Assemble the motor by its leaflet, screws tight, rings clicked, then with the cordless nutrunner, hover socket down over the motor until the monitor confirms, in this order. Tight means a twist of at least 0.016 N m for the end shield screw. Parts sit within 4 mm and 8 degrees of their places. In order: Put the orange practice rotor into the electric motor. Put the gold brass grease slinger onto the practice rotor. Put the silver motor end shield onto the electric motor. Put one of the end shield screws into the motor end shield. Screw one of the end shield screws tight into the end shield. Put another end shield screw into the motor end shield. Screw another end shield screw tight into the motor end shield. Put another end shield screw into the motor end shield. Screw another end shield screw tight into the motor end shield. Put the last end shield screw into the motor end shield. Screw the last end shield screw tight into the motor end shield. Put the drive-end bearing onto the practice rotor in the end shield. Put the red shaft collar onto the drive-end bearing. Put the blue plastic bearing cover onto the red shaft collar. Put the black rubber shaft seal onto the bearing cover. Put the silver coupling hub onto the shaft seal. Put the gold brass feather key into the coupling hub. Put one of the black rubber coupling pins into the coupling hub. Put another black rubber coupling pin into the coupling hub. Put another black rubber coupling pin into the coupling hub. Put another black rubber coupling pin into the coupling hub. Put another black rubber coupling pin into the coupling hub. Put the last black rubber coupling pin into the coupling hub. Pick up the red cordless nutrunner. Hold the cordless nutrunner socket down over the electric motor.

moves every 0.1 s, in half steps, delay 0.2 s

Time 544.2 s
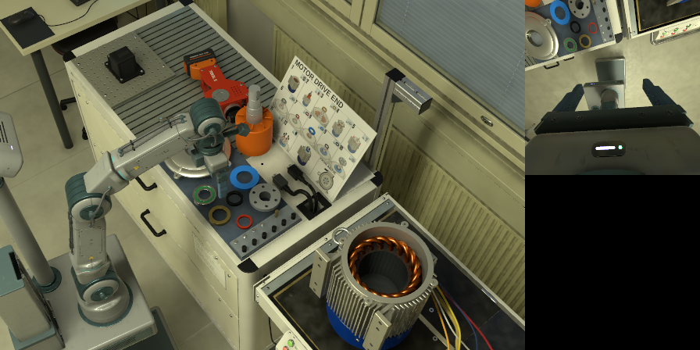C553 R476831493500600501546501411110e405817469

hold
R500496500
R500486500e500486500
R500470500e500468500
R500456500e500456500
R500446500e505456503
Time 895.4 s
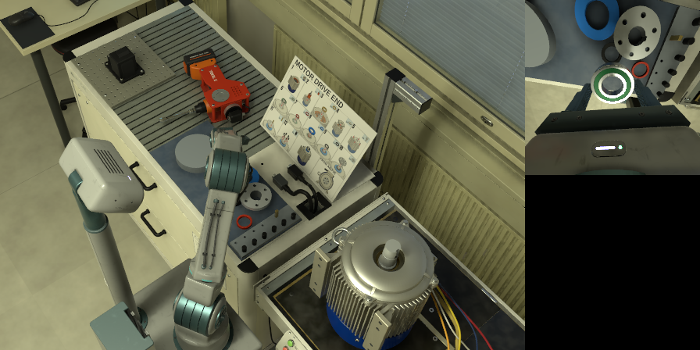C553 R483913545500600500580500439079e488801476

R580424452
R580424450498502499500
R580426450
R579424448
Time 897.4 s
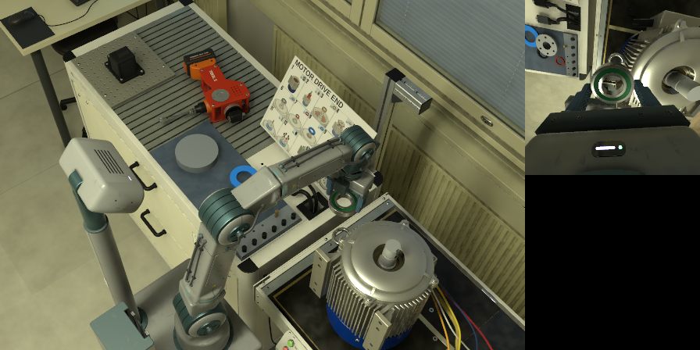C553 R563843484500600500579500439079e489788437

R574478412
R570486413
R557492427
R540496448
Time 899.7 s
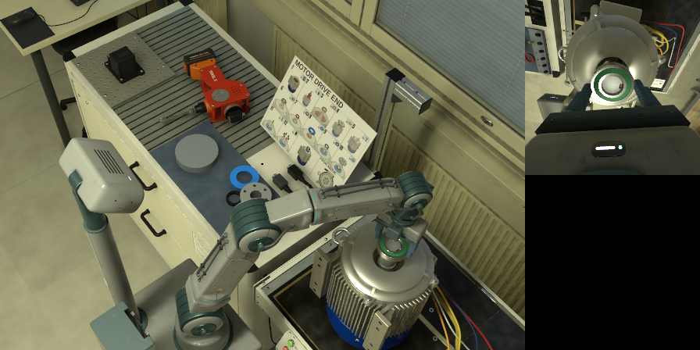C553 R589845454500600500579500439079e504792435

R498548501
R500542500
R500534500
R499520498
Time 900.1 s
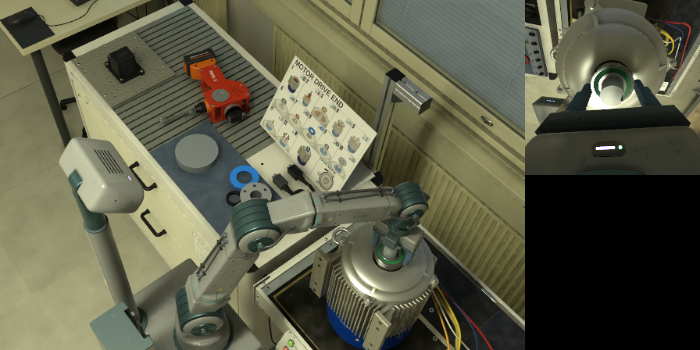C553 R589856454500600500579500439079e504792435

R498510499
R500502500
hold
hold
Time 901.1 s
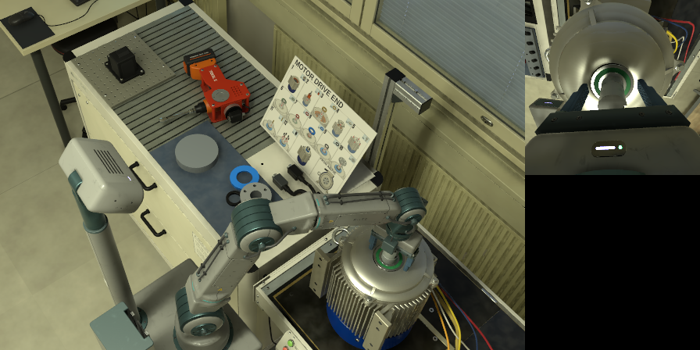C553 R589860454500600499579500439091e505792435

R500484500
R500466500
R498448501
R499438502
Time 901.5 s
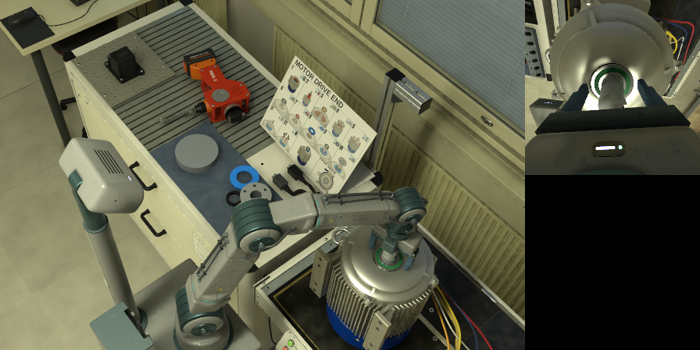C553 R589859454500600500579500439091e504792435

R494432518500494500500
R489434536500484500495
R477454564500472500500
R469480585500466500497
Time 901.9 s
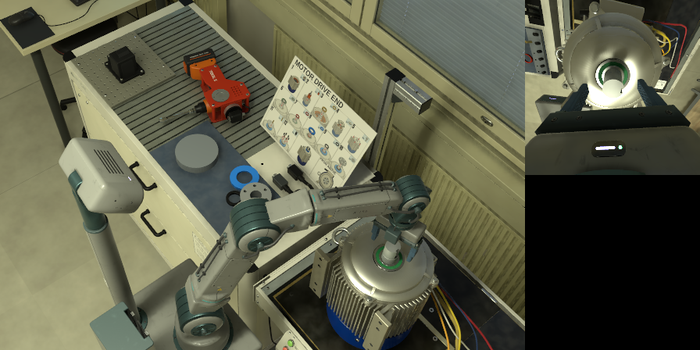C553 R589847455500600500580500440091e504792435

R459504598500464500500
R451518604500466500500
R444528602500470500500
R441534598500474500496
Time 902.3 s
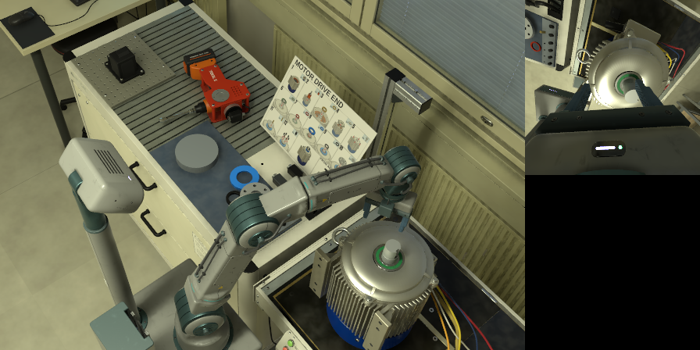C553 R583841471500600500591499460083e502792438

R438538593501476502500
R434542588501478502500
R431550582500478500500
R429556575502478499496
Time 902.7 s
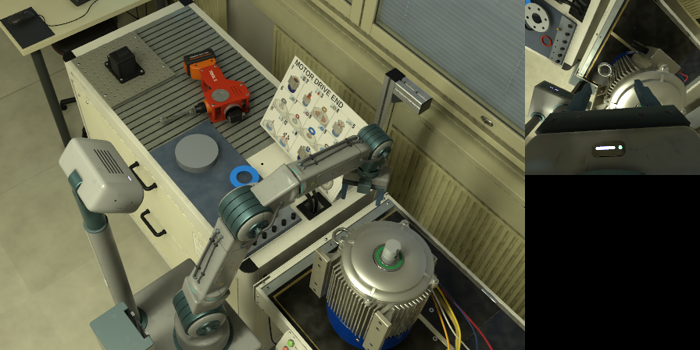C553 R571848491500600499598500479079e498791442

R427564567502480499500
R427570561500482500500
R427576554500484500500
R430582549500484500497
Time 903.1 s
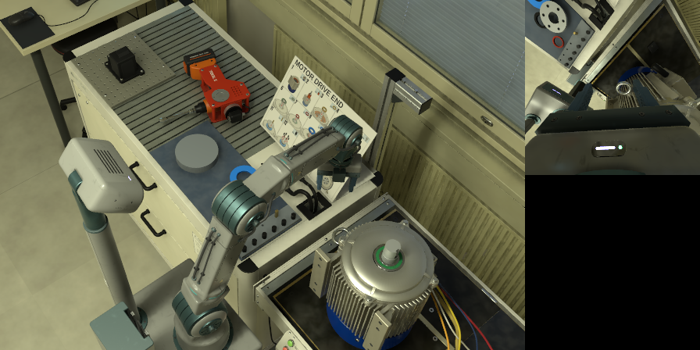C553 R556859507500600500600499494075e495790445

R430586541501484502500
R431588537501486502500
R431588535502486499500e509508520
R428588533502486499500
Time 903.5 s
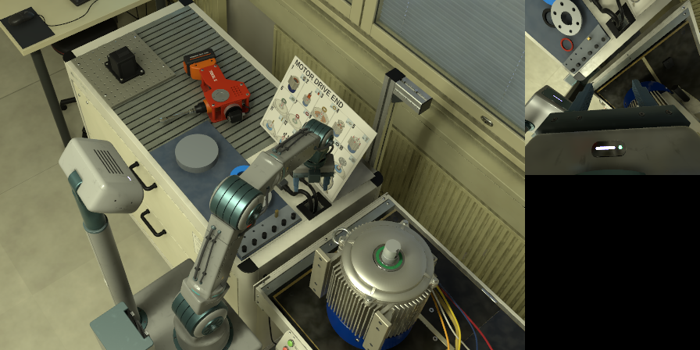C553 R541876517500600499600500505072e494791449

R427588528502486499500
R424588526500486500497
R424586524500486500500
R423586522501486502500
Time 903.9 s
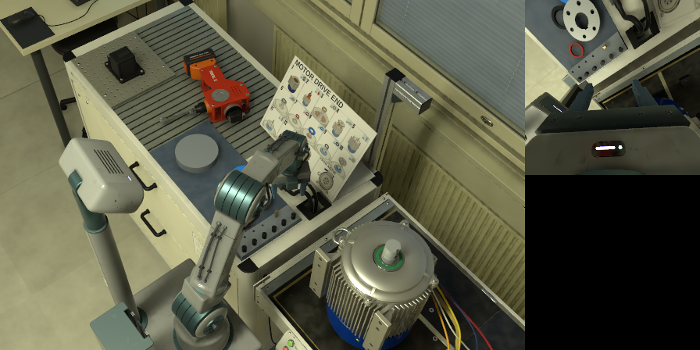C553 R526895524501600500599499515072e496793455

R420586519501486502500
R420586517500488500497
R421586515502488499500
R428584511502488499500
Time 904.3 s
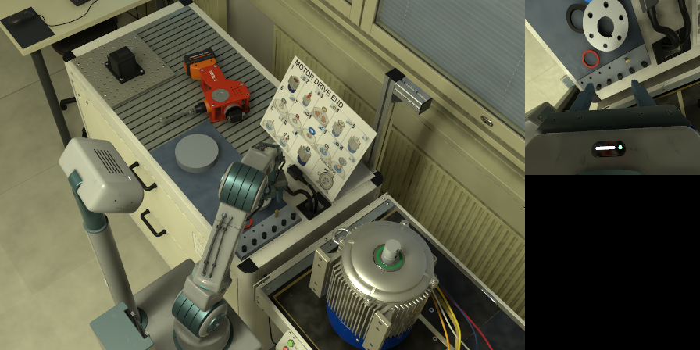C553 R510913529500600499597500525069e497797464

R452572504500492500500
R478554502
R494530500
R499514498
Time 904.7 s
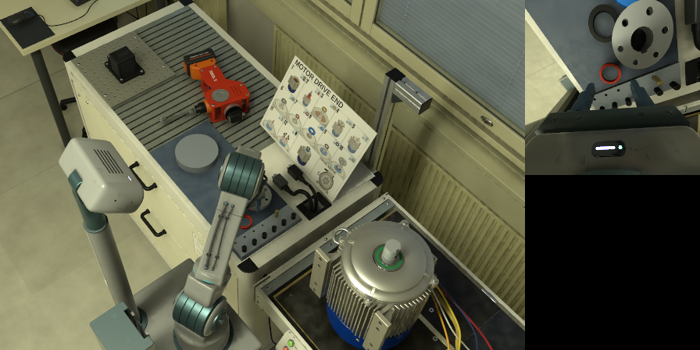C553 R496930531501600500595499532066e496803476

hold
hold
hold
R502500499
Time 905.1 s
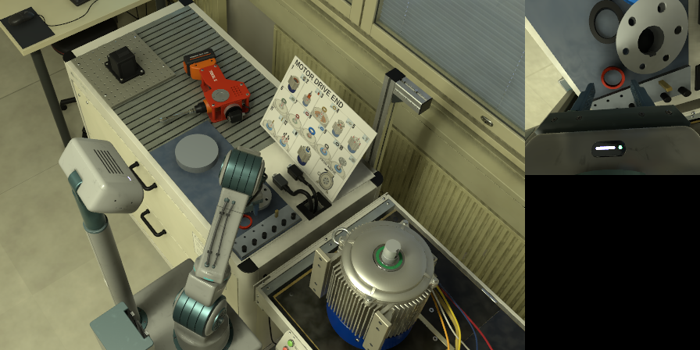C553 R496935531501600500595500532066e496806479

hold
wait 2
R500512500
R501526502501498502500
R501536502
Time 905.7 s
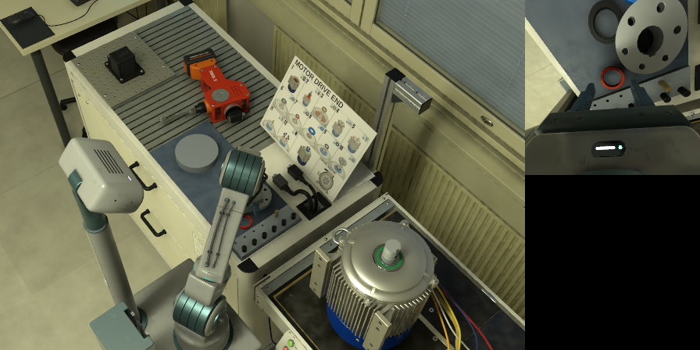C553 R496935531501600500595499532066e496806479

R502534501
R499526498
R500518500
hold
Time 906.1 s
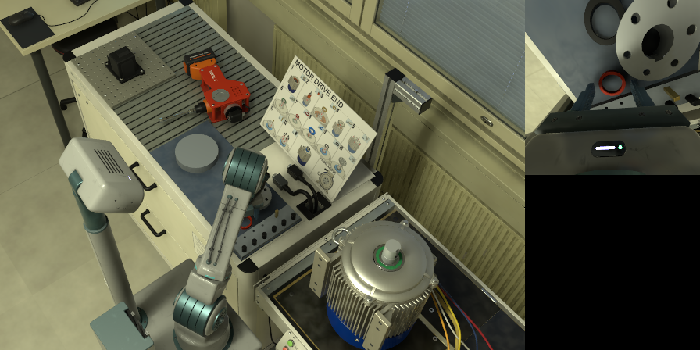C553 R496942531500600500594500533066e498809483

hold
R500500500
R499500498500500500460
R500500500500500500460
R500500500500500500460
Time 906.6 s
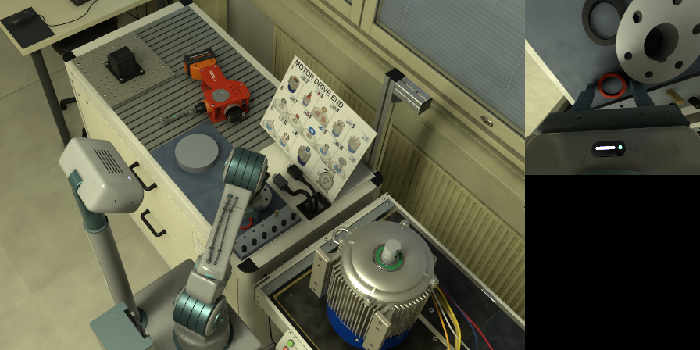C553 R496943531500600500594500533066e498811485

R500500500500500500490
R500500500500500500490
R500498500500500500490
hold
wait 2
